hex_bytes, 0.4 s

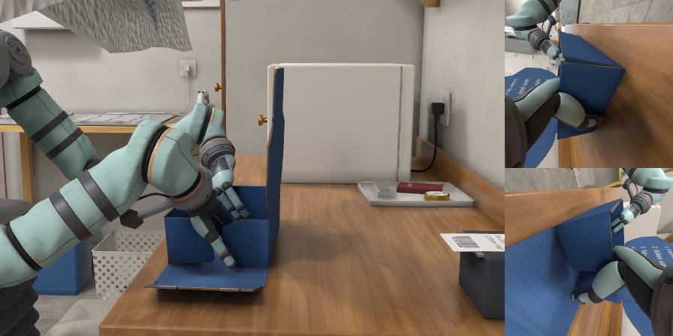R -28 277 885, 52 85 -5, 10 0 99, 53, tips 12 8 104, 17 80 103, 3 67 105. L -15 278 1096, 53 84 -8, 7 5 100, 9, tips 12 -23 104, 18 -43 106, 4 -44 105. Base. Camera 298, 0 17 99, 100 0 0

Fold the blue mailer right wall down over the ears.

73B7E663480CA6E7FC5F27FF8087F4801752821800800800800800800800800800FFF8406247177E791674280C86C7A7800800800
